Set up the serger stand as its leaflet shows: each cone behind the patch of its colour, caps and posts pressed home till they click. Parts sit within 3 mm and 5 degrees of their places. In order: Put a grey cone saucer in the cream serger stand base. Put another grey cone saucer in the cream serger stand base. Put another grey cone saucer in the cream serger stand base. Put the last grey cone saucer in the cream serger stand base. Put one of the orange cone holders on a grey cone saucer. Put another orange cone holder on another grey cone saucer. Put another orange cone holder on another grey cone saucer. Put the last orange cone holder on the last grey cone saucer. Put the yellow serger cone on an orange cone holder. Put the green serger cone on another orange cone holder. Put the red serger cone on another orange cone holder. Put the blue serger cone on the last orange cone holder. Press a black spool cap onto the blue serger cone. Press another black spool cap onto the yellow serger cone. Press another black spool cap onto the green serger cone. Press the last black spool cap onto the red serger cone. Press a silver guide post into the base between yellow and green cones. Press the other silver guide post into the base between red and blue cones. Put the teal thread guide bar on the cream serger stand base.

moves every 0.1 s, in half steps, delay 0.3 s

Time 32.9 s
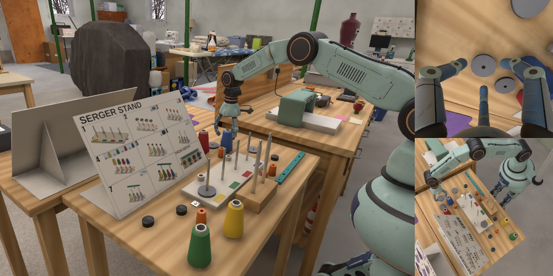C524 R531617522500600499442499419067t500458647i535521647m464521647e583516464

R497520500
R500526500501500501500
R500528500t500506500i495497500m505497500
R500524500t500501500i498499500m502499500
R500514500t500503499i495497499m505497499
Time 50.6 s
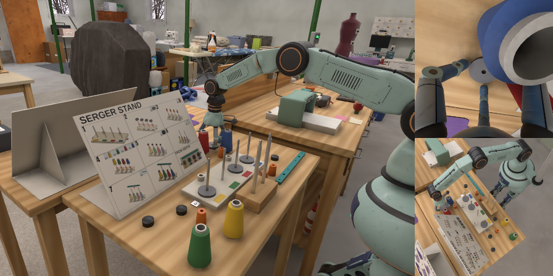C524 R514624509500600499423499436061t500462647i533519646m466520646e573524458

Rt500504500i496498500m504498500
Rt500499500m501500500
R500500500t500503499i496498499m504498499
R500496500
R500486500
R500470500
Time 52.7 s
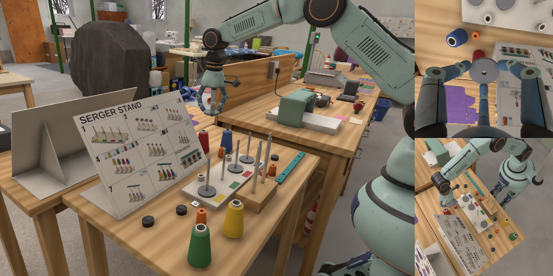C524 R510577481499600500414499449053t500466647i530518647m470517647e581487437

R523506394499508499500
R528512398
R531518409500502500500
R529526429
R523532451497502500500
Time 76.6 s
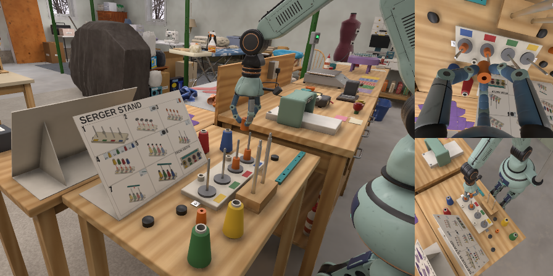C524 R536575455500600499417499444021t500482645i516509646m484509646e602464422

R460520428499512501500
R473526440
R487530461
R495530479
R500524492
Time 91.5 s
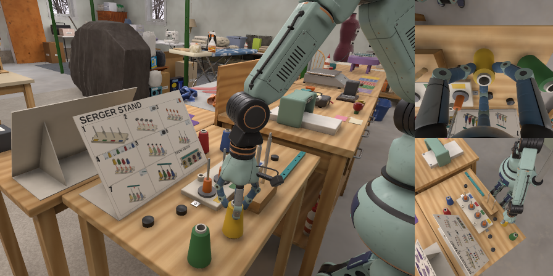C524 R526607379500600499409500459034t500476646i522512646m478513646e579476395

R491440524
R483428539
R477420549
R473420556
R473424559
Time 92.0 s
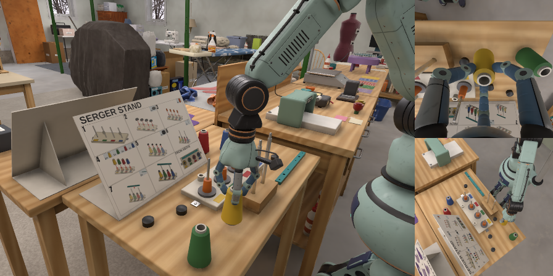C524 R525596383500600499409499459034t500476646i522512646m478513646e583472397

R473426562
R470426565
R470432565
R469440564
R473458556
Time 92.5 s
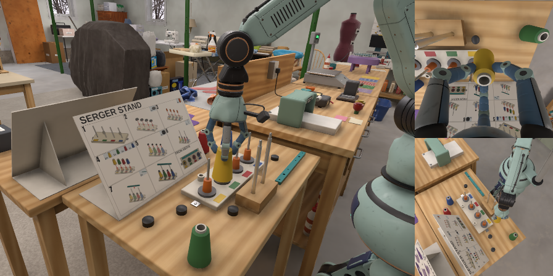C524 R516573400500600499409499459034t500476646i522512646m478513646e592467404

R477476549
R482498538
R487516526
R494524513
R497526506
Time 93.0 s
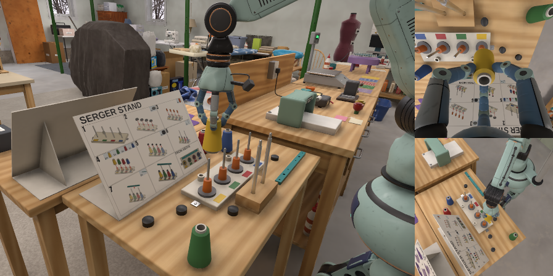C524 R510563414500600498409499459034t500476646i522512646m478513646e591468408

R501522501
R500516500
hold
hold
hold
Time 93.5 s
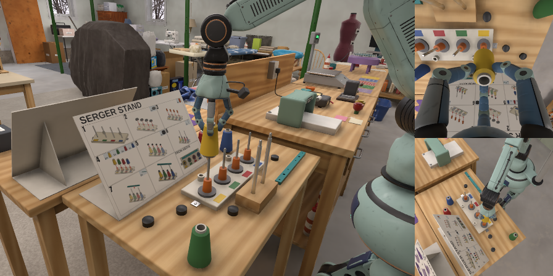C524 R508569416500600499409499459034t500476646i522512646m478513646e587470410

R503504500
R503508500
R503508500
R500508500
R500510500
R500514500
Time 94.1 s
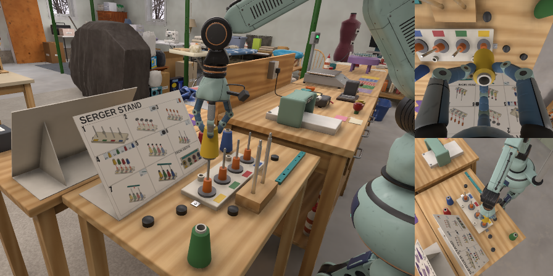C524 R509571416500600499409499459034t500476646i522512646m478513646e587470410

R500524500
R500534500
R500550500
R500560500
R500568500
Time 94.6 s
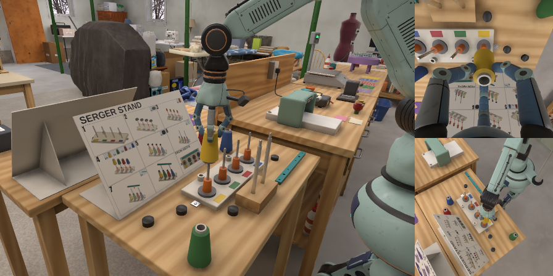C524 R509576416500600499409500459034t500476646i522512646m478513646e585472410

R500568500
R500562500500500500500
R500550500
R501534499
R501522499t500510496i486492493m513492494
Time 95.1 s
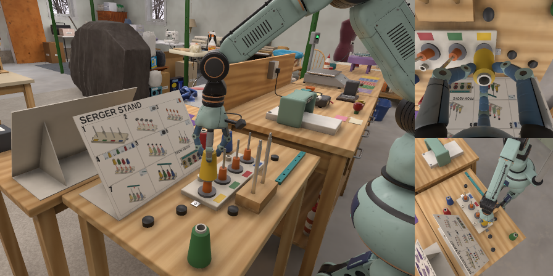C524 R509591416500600499409500459034t500476646i522512646m478513646e579477411

R500512500t500504498i495497498m505497498
Rt500499500i501501500m499501500
R500500500t500497500i503502500m497502500
Rt500495500i504502500m496502500
Rt500492500i506504500m493504500
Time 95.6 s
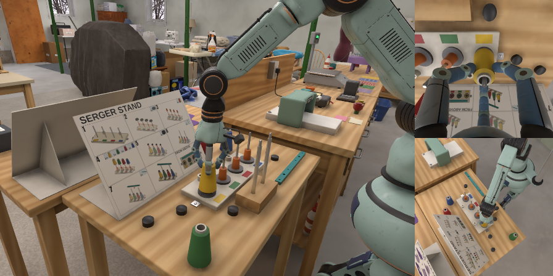C524 R509600416500600499409500459035t500475646i522512646m478513646e575481412

Rt500494500m495502500
Ri503502500
R500498500
R500488500
R500474500
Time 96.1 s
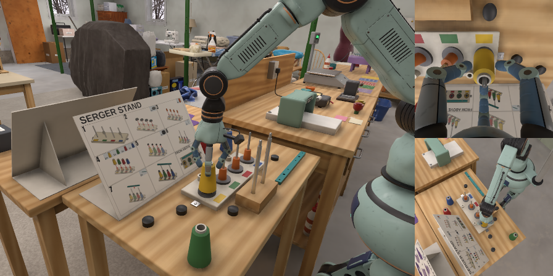C524 R509600416500600499409500459050t500467646i529516647m471517646e575481412

R500462492
R498456479
R496458453
R495466428
R493476404
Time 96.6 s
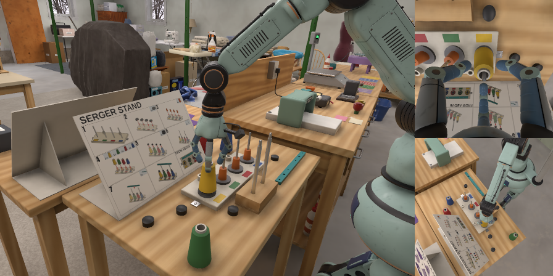C524 R509595416500600499409500459052t500466646i530517647m470517646e577479411

R492484393
R492492390500500500500
R491498391
R491504391
R491508391
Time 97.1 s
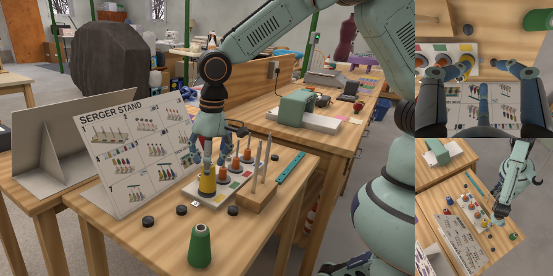C524 R507587395500600499409500459052t500466646i530517647m470517646e579476402

R492516398499500501500
R492522411
R496530436
R498536460
R498532482
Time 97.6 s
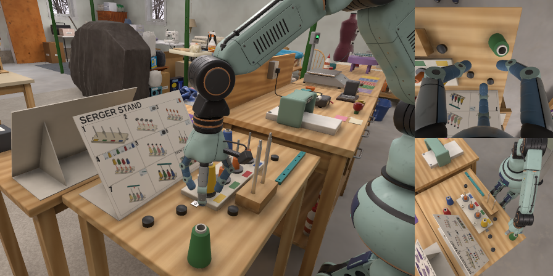C524 R505588366500600500409500459052t500466646i530517647m470517646e576479389

R500526494
R500514500
R499504501500500500500
R499500501
hold
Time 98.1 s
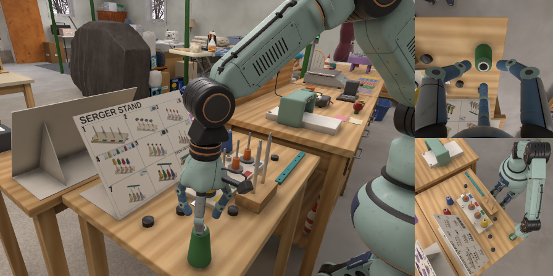C524 R505596356500600500409500459052t500466646i530517647m470517646e572485383

R500502500
R501514499
R503528500
R501538501
R500540500t500505500i495497500m505498500
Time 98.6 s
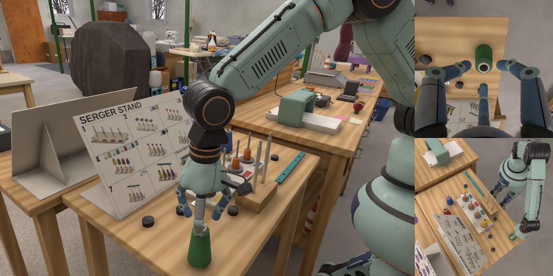C524 R505597356500600500409500459052t500466646i530517647m470517646e571485383

R500532500t500511500i489494500m510495500
R500518500t500511500m510495500
R500508500t500501500i497499499m502499500
Rt500504498i492495496m507496497
Rt500511495i485491492m514492493
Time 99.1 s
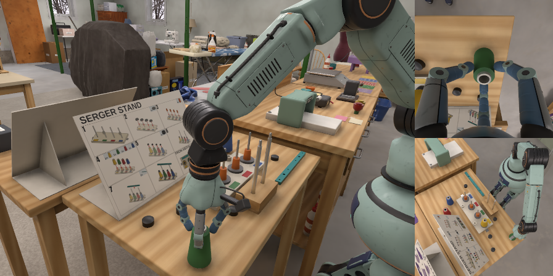C524 R505606356500600500409500459038t500473646i523513647m476514646e568489382

Rt500514494i482489491m518490491
R500500500t500509497i488493495m511494495
R501490501
R504478504
R514462518
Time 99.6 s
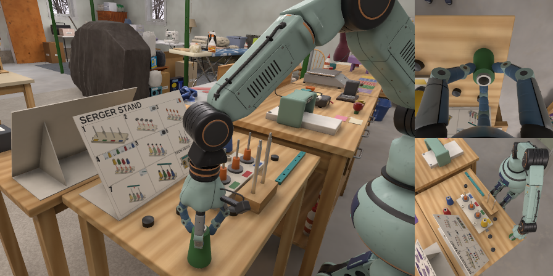C524 R505607356500600500409500459034t500475646i522512646m478513646e568489382

R524450536
R535444556t500510496i486492494m513493495
R540446569t500512495i485491493m514491493
R540446577t500514494i483490492m516490492
R536448582
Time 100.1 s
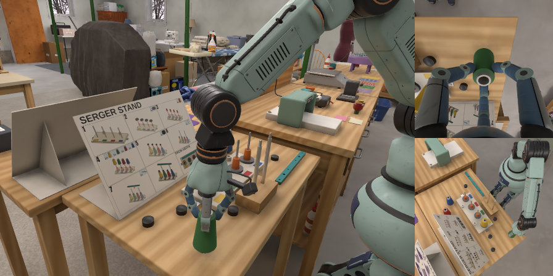C524 R509598361499600499409499459035t500475646i522512646m478513646e572483385

R535450586
R531452588
R527452589
R523454591
R517456594
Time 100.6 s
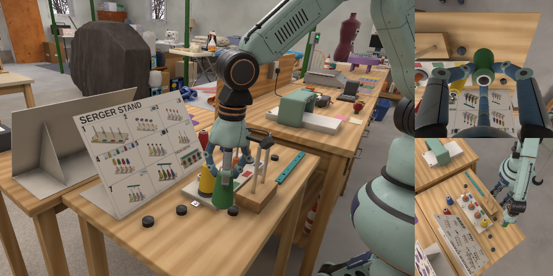C524 R519584383499600499409499459034t500475646i522512646m478512646e586470397

R513458593
R507460593
R503462595
R499468594
R496474588
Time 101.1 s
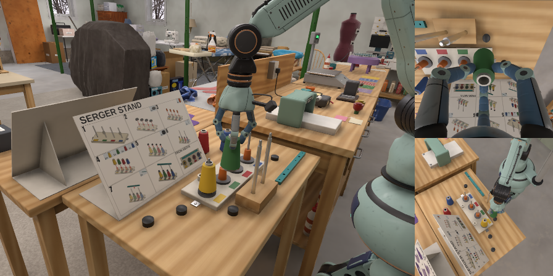C524 R523572408499600499409499459034t500475646i522512646m478512646e597464406

R493486573
R491500557
R493512534
R495520517
R498520509
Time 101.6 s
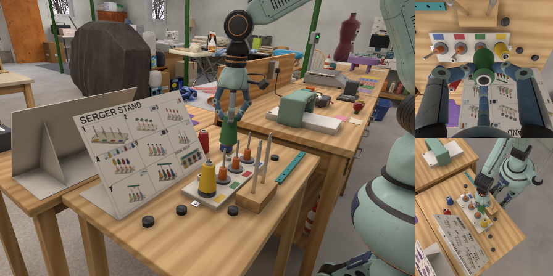C524 R522565431499600499409499459034t500475646i522512646m478512646e599464413

R499514501
R500506500
hold
R500500500
hold
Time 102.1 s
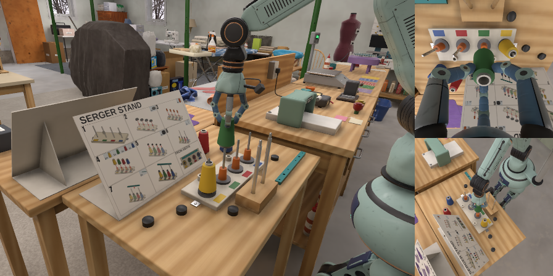C524 R521570435499600499409499459034t500475646i522512646m478512646e596466415

hold
R499504499
R499506499499500499500
R499508499
R500510500
R500512500
R500514500
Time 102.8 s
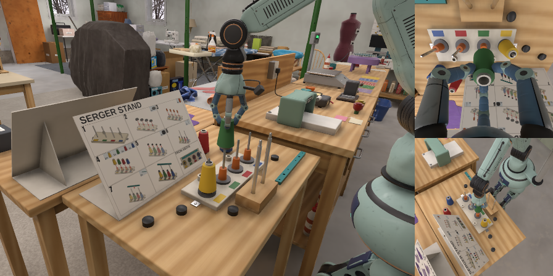C524 R521571435500600499409500459034t500475646i522512646m478512646e595466415

R500522500
R500534500
R500550500
R500562500
R500566500
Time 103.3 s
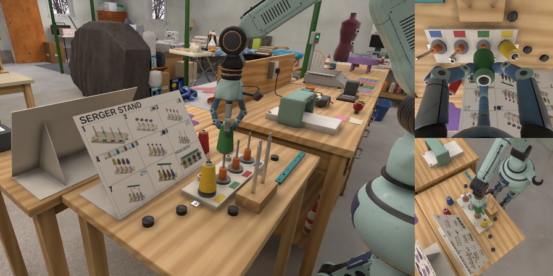C524 R521576434500600499409500459034t500475646i522512646m478512646e593467416

R500566500
R500562500
R500552500
R500536500
R500522500t500510496i488493495m512492495
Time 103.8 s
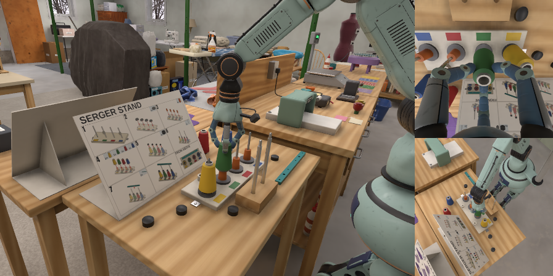C524 R521593435500600499409500459034t500475646i522512646m478512646e586473418

R500510500t500503499i496497499m504497499
Rt500499500i501500500m499501500
Rt500497500i503501500m497502500
Rt500496500i504503500m496502500
Rt500493500i506504500m494503500
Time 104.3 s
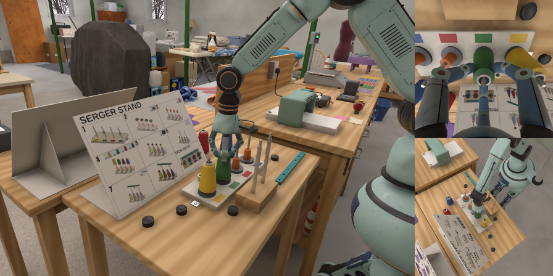C524 R521600435500600499409500459036t500474646i522512646m478513646e582477420

Rt500495500
Ri503502500
hold
R500490500
R500476500
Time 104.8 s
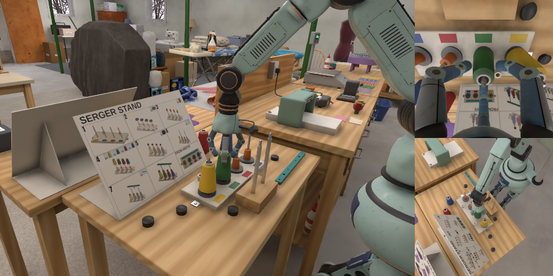C524 R521600435500600499409500459050t500467646i529516646m471516646e582477420

R502460504
R505448513500498500500
R507446534
R510452558500496500500
R507466579500494500500
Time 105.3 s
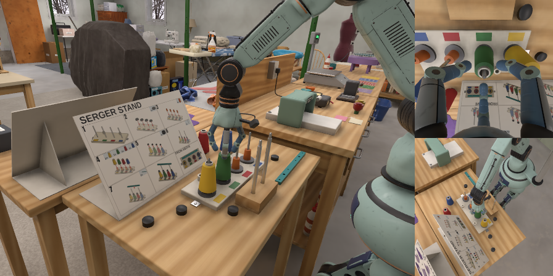C524 R521594435500600499409499459052t500467646i529517646m471517646e584475419

R502478596501492499500
R492490601501490499500
R484496601500490500500
R475504599500490500500
R468510598503488500500
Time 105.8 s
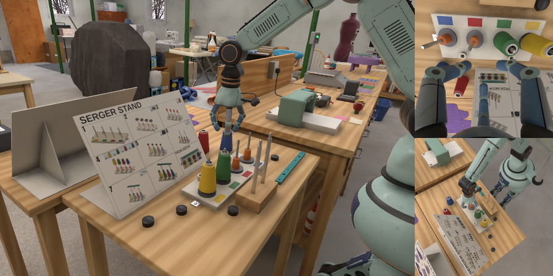C524 R522584455500600499411499454052t500467646i529517646m471517646e589473424

R459516593503490500500
R450520587501492501500
R448526575501494501500
R452530562501496501500
R462536541
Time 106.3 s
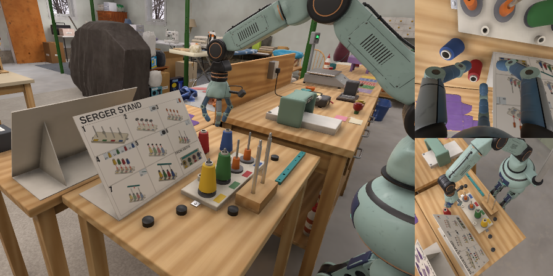C524 R514586481500600499416500445052t500467646i529517646m471517646e581486437

R474538522
R486532509
R494522503
R500512500
R500504500
